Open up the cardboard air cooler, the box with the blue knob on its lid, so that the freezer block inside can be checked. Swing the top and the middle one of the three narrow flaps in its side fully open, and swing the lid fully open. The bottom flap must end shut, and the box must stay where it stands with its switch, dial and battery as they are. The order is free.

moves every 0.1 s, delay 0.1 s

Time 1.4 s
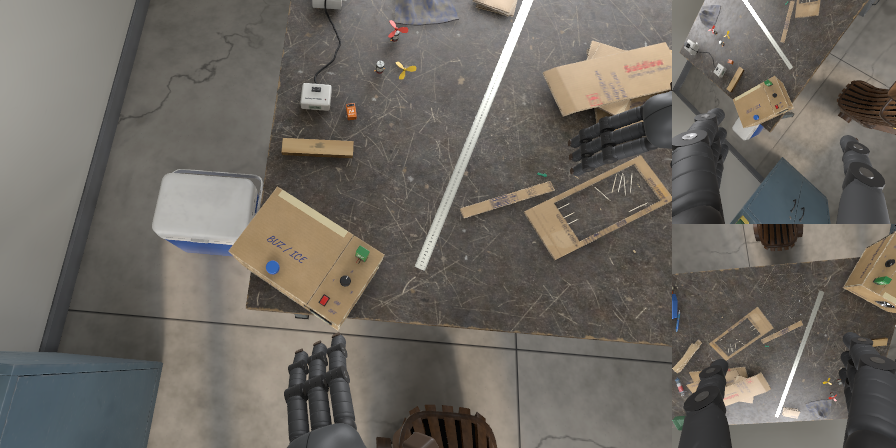C573 R606647323500600500400500508126t500425645i523574647m500574647r477574647e629618246 L502629238515590541545530416126t500576645i523426647m500426647r477426647e455626156

hold
R500498500e500498500 L500498500e500498500
R500492500e500492500 L500492500e500492500
R500485499e500485500 L500485499e500485500
R500478499e500485502 L501479499e502478497
R500474499e501482502 L501474499e506470493
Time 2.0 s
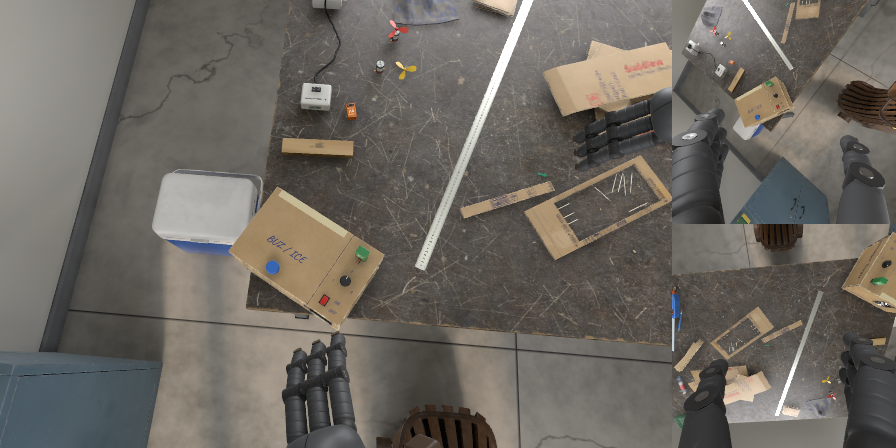C573 R606643323500600500400500508126t500425645i523574647m500574647r477574647e629615246 L502624238515590540545530416126t500576645i523426647m500426647r477426647e456623156

R501475500e500478500 L501474499e504472495
R501476500e500477500 L500476499e501477499
R500477500e500478500 L499478500e500479500
R499478501e500478500 L499478501e500479500
R499477501e500478500 L500478500e501477499
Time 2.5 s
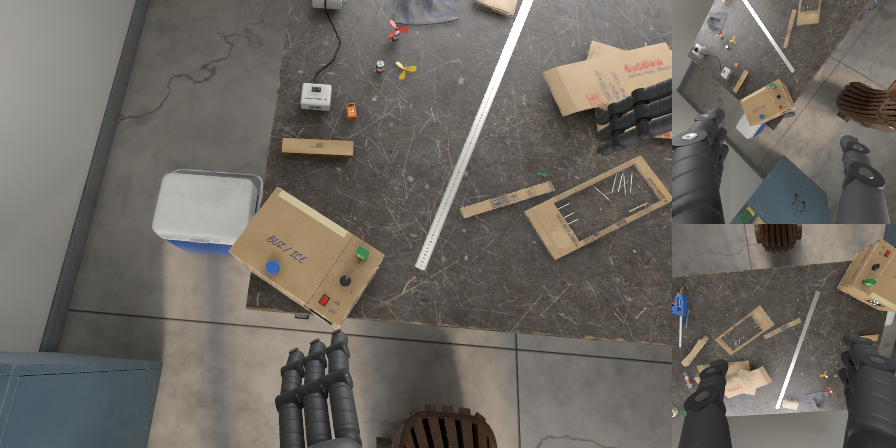C573 R607629323500600501400500508126t500425645i523574647m500574647r477574647e629603246 L502611238515590540545530416126t500576645i523426647m500426647r477426647e457608154

R500477500e500478500 L500478499e500478500
R501478499e500478500 L501478499e499480501
R500481500e500480501 L501481500e496485505
R500487500e499480498 L500487500e493493508
R499495501e500488498 Le496498505
